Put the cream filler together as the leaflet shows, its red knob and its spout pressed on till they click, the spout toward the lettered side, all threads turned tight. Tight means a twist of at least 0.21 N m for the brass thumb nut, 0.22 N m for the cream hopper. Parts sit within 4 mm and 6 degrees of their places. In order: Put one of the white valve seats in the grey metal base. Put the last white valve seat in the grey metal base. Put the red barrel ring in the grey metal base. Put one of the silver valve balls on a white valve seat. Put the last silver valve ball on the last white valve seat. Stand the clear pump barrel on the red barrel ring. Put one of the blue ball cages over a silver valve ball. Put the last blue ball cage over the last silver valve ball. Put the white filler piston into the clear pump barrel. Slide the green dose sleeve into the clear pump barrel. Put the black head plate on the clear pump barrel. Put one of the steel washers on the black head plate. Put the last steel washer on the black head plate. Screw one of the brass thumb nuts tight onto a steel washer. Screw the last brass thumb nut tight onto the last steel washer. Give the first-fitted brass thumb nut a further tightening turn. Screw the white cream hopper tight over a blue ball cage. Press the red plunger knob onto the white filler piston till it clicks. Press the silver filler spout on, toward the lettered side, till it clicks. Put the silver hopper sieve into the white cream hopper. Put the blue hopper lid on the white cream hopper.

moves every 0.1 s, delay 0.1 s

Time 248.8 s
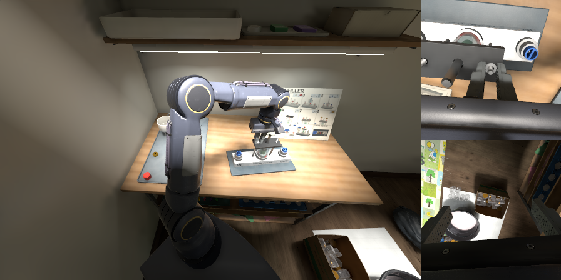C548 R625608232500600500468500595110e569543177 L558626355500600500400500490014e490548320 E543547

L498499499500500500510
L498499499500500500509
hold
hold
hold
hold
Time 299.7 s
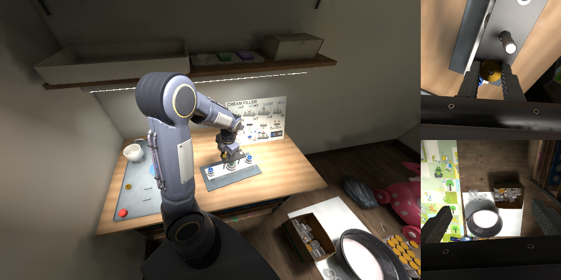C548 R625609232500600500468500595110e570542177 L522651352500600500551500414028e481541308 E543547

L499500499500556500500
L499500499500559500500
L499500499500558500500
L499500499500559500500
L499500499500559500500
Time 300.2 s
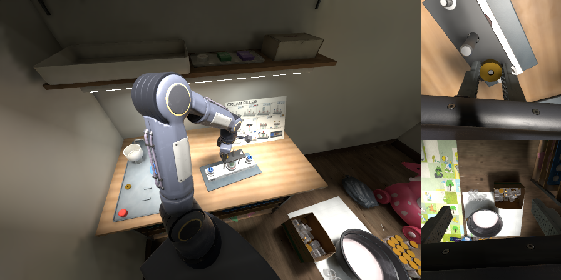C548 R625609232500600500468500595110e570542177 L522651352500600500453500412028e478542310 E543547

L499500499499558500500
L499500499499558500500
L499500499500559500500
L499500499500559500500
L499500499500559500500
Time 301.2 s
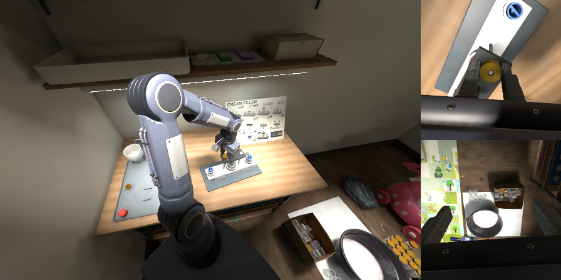C548 R625609232500600500468500595110e570542177 L522651352500600500446500584027e473544313 E543547

L499500499500559500500
L499500499500559500500
L499500499500558500500
L499500499500559500500
L499500499500559500500
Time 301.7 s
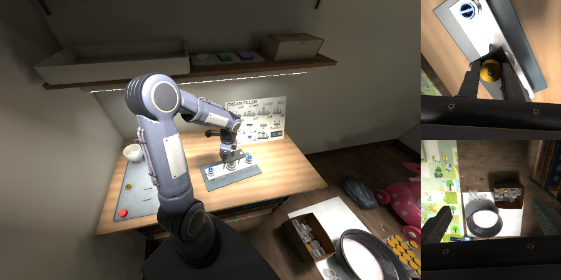C548 R625609232500600500468500595110e570542177 L522651352500600500547500588027e471545315 E543547

L499500499500558500500
L499500499500559500500
L499500499500559500500
L499500499500558500500
L499500499500559500500
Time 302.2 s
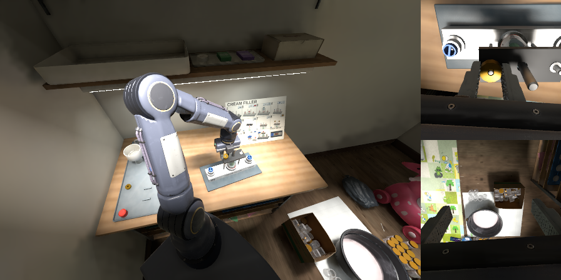C548 R625609232500600500468500595110e570542177 L522651352500600500600500504027e469546316 E543547

L499500499500558500500
L499500499500559500500
L499500499500556500509e493505506
L499500499500536500500
L499500499500514500500
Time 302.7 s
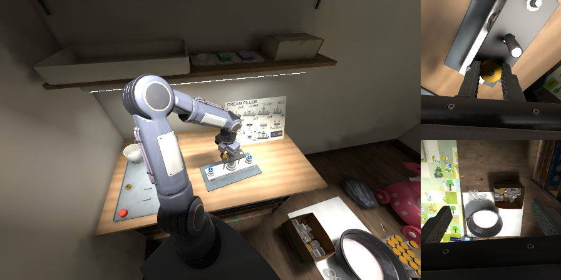C548 R625609232500600500468500595110e570542177 L522651352500600500563500423027e466548319 E543547

hold
hold
hold
hold
L499500499500500500500
hold
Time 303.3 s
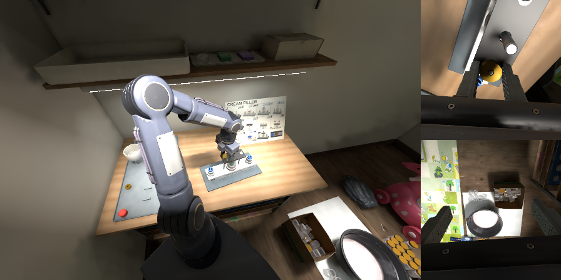C548 R625609232500600500468500595110e570542177 L522651352500600500561500421036e466548319 E543547

hold
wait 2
L499499499500477500500
L499499499500454500500
L500499499500443500500
L500499499500443500500
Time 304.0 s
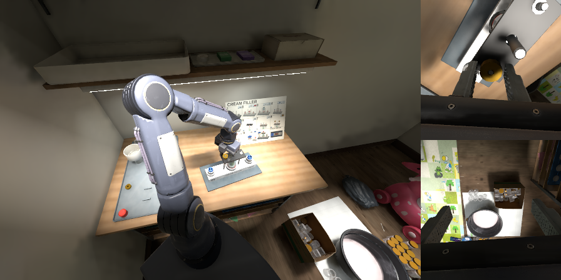C548 R625609232500600500468500595110e570542177 L522651352500600500588500452036e468547318 E543547

L499499499500442500500
L499499500500441500500
L499500499500443500500
L499500499500443500500
L499499499500442501500
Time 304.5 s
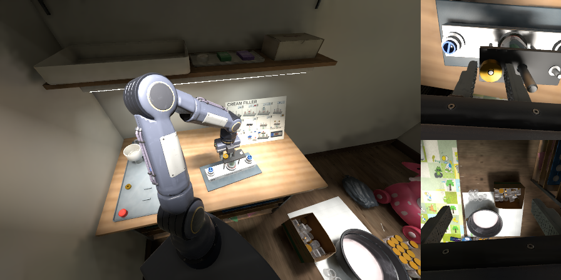C548 R625609232500600500468500595110e570542177 L522651351500600500586500550036e470546316 E543547

L499499499500443501500
L500500499500443500500
L500500499501442500500
L499499500500443500500
L499499499500442500500
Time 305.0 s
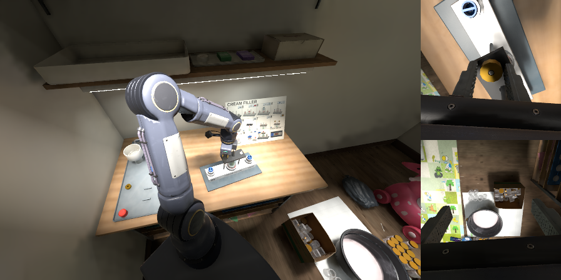C548 R625609232500600500468500595110e570542177 L522651351500600500501500600036e472544314 E543547

L499499499500443500500
L499499499500443500500
L499499500500443500500
L499500500500442500500e502500499
L500500499500442500500
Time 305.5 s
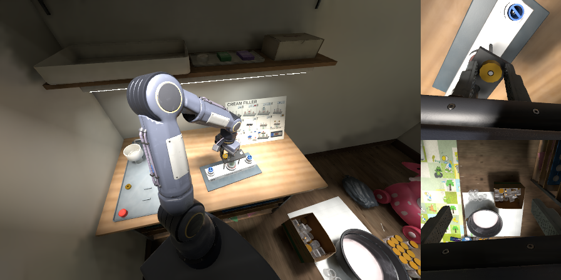C548 R625609232500600500468500595110e570543177 L522651352500600500415500553036e474544313 E543547

L499500499500442500500
L500499499500442500500
L499499499500443500500
L499499499501443500500
L499500499501443500500
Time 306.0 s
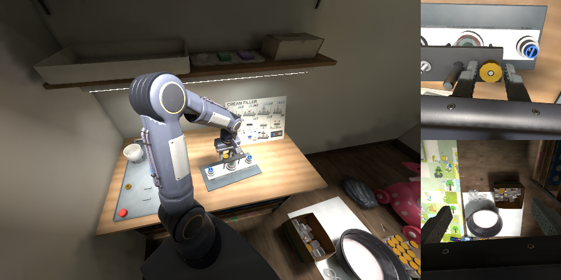C548 R625609232500600500468500595110e570542177 L522651352500600500411500455036e476543311 E543547

L499500499500443500500
L499499499500443500500
L499499500500442500500
L499499499500446500489
L499500499500465500500
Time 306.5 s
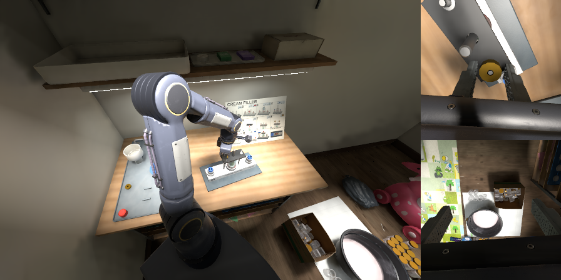C548 R625609232500600500468500595110e570542177 L522651352500600500493500400036e479542310 E543547

hold
hold
L500499500500505500500
L500499499500524500500
L500499499500544499500
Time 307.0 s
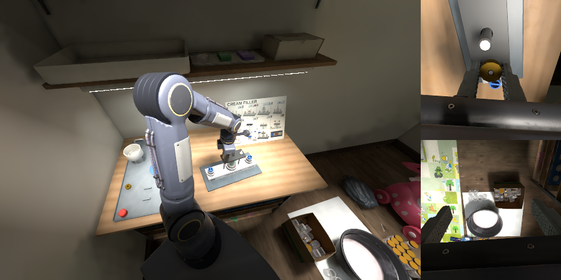C548 R625609232500600500468500595110e570542177 L522651352499600500508500400029e479542310 E543547

L500499499500555499495
L500499499500557500500
L500499499500558500500
L500499499500557500500
L499499498500556500500
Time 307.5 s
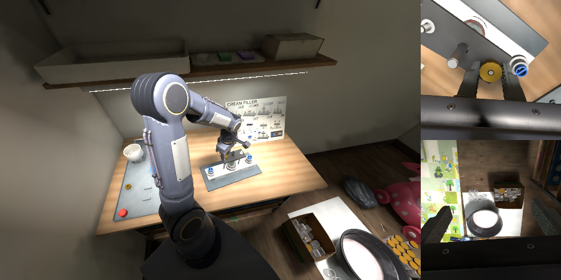C548 R625609232500600500468500595110e570542177 L522651352500600500422500438029e477543311 E543547

L499499498500556500500
L499499498499556500500
L499499498499557500500
L499499498500557500500
L499499499500557500500
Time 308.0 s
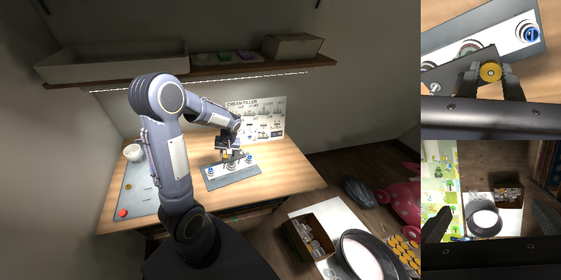C548 R625609232500600500468500595110e570543177 L522651351500600500406500534028e474543313 E543547

L499499500500557500500
L500499500500558500507
L500499500500556500500
L500499499500558500500
L500499499500556500500
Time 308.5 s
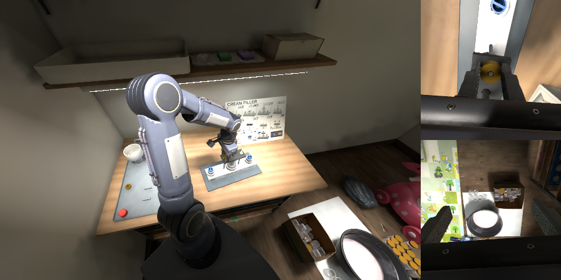C548 R626609232500600500468500595110e570542177 L522651352500600500479500598027e472544314 E543547

L500499499500556500500
L500499499500557500500
L500499499500557500500
L500499498500557500500
L500499498500556500500e493504505
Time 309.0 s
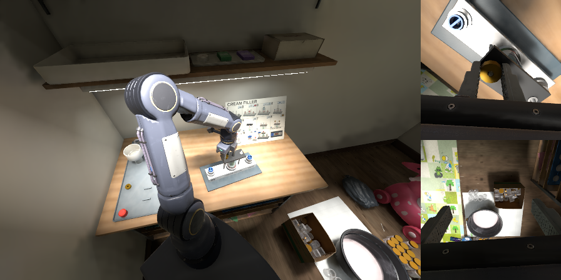C548 R626609232500600500468500595110e570542177 L522651352500600500572500569027e470545316 E543547

L500499498500557500500
L500499498499558500500
L499499498499556500500
L499499498500557500500
L499499498500557500500
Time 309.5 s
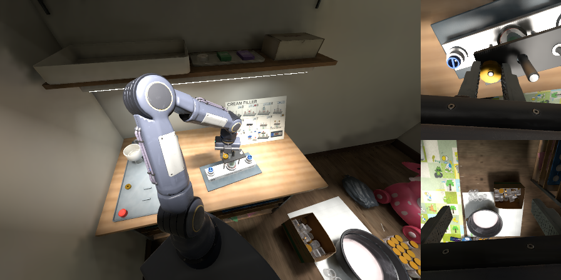C548 R625609231500600500468500595110e570542177 L522651352500600500597500475027e467547318 E543547

L499499498500553500510
L499499498499534500509
L498499498499514500500
L498499498500503500500
L499499498500500500500
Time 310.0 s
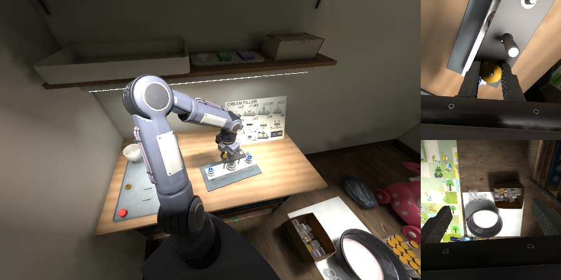C548 R625609232500600500468500595110e570543177 L522651352500600500564500423036e466548319 E543547

hold
L500500500
hold
hold
hold
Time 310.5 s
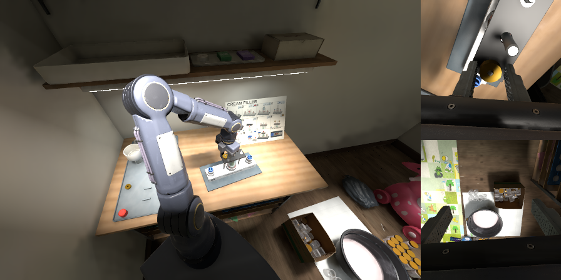C548 R625609232500600500468500595110e570542177 L522651352500600500564500424036e466548319 E543547

L499490499
L497482499
L487483497500498500500
L474491494500494500500e484493480
L461498492500484500500e483491473
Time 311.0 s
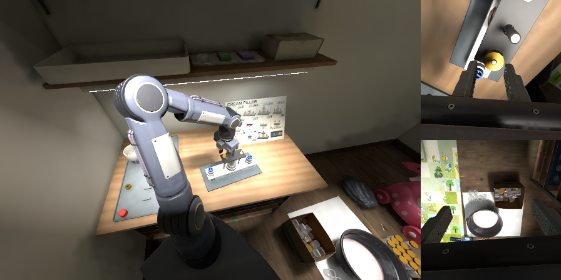C548 R625609232500600500468500595110e569543177 L517646351500600500567500426036e462545313 E543547

L452502490500473500500
L451505489500465500500
L452506489500461500500
L454506490500460500500
L454506490500459501500
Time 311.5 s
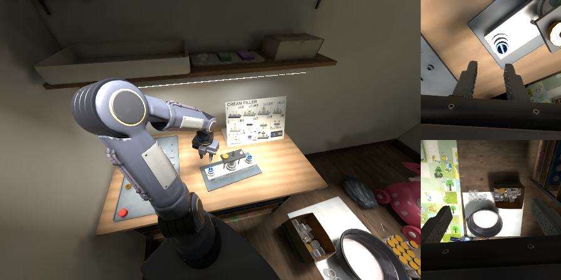C548 R626609232500600500468500595110e570542177 L493648346501600500597500477036e460540295 E543547

L454507490500459501500
L454508491500459500500
L454508490500459500500
L454508490500459500500
L454508490500460501500
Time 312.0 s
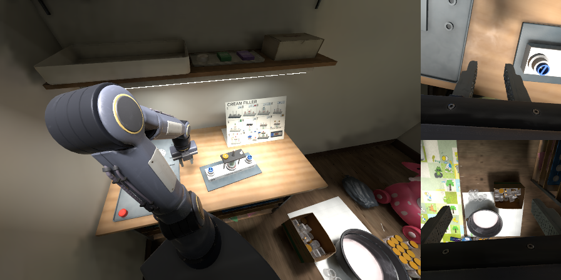C548 R626609232500600500468500595110e570542177 L469652341501600500587499549036e462538287 E543547

L454508491500460501500
L455508491500461500500
L454508491500460500500
L454508490499460501500
L455509490499460501500
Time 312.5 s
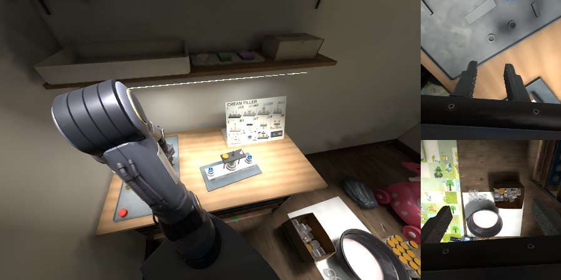C548 R626609232500600500468500595110e570542177 L446657337500600500532500595036e463538290 E543547

L455511491500459501500
L456514491500460500500
L456516493500460500500
L457518495500461501500
L458520495500460501500e477516523
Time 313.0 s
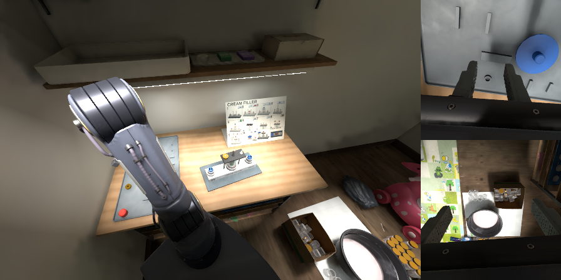C548 R626609232500600500468500595110e570542177 L423664333500600500461500592036e456543302 E543547

L457521495500459501500
L457520494500459500500
L457521495500461500500
L458522495500468500500
L460523495500475501500
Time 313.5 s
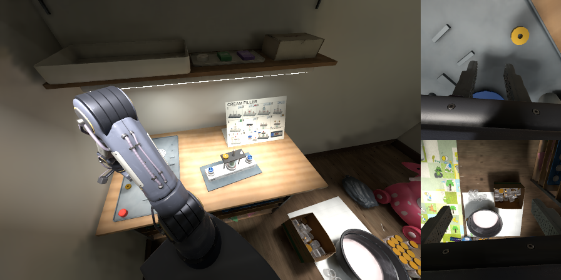C548 R626608232500600500468500595110e570542177 L400676331501600500411501545036e442554313 E543547

L470518496500486501500
L482514497500494501500
L492507499
hold
hold
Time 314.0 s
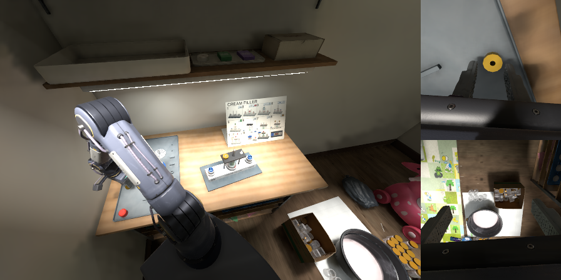C548 R626608232500600500468500595110e570542177 L391682330500600500406500533036e436560317 E543547

hold
hold
hold
L502499499
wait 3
L500505500
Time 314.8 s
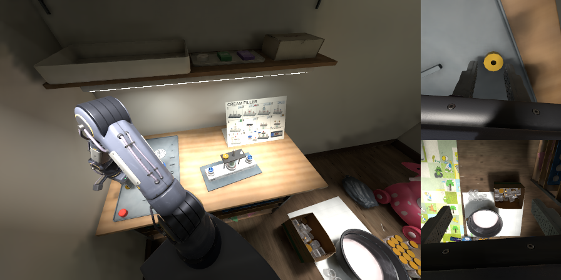C548 R626608232500600500468500595110e570542177 L392682330500600500406500533036e436560316 E543547

L499510500
L498513499
L498513499
L499511499
L500508500
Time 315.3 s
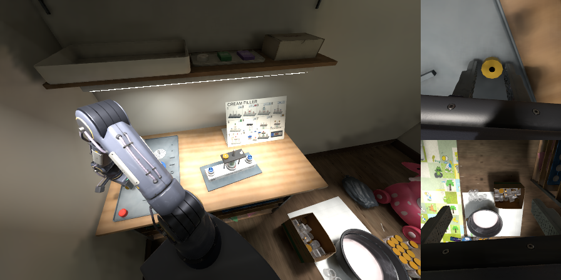C548 R626608232500600500468500595110e570542177 L391688330500600500406500533036e433564318 E543547

L500504500
hold
hold
L500499500500500500489
hold
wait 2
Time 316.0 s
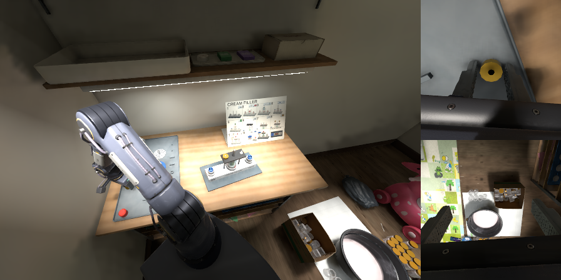C548 R626608232500600500468500595110e570542177 L391689330500600500406500533027e432565319 E543547

hold
hold
L502490499501500500497
L507481500
L520476503500500500500
L535476507
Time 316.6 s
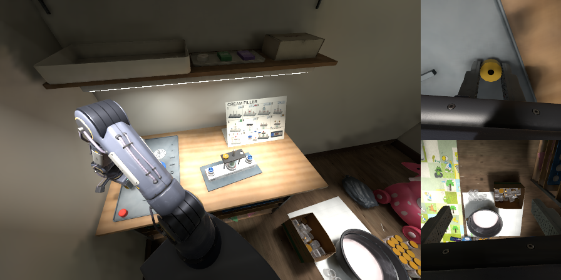C548 R626608232500600500468500595110e570542177 L393684330500600500406499533027e437560317 E543547

L546477509500497500500
L552478509500494500500
L553479509500488500500
L554479510500481499500
L554479510500475499500
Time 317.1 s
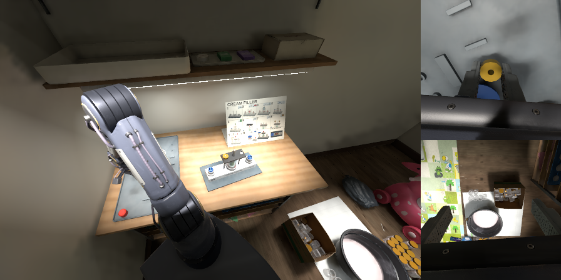C548 R626608232500600500468500595110e570542177 L417673335499600500402499521027e453547310 E543547

L554480510500472500500
L553481510500471500500
L553481510500471499500
L554480510500471499500
L554479510500471499500
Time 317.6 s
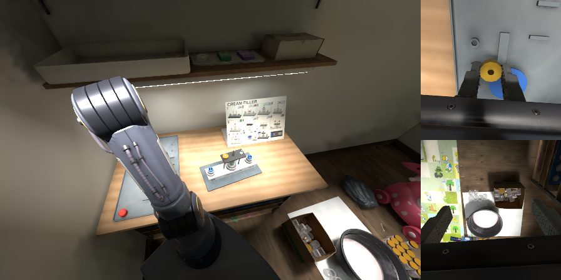C548 R626608232500600500468500595110e570542177 L446663340500600500404500473027e460540296 E543547

L552479509500471499500
L552479510500471500500
L553478510500471500500
L554478511500470499500
L552478510500470499500
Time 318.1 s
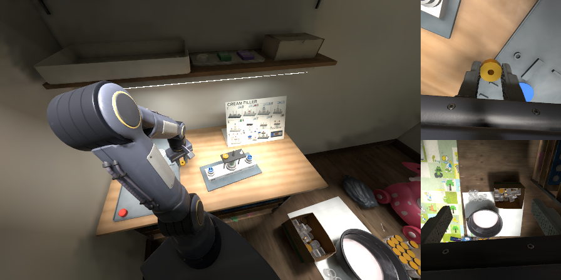C548 R626609232500600500468500595110e570542177 L473652345499600500429499429027e459539291 E543547

L552478510500471499500
L552478510500471499500
L552478510500471499500
L553479510500471499500
L553480511500471499500
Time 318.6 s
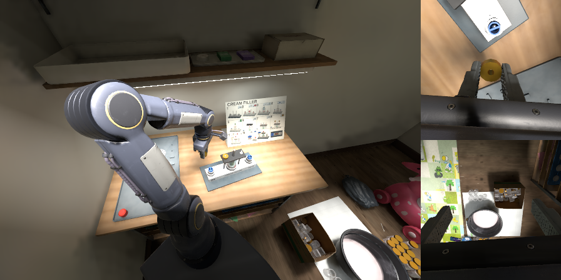C548 R626609232500600500468500595110e570542177 L500640350500600500473500404027e460541299 E543547

L554482511500471500500
L555486511500471500500
L556493511500473500500
L555501511501477499500e528514537
L548513510501484499500
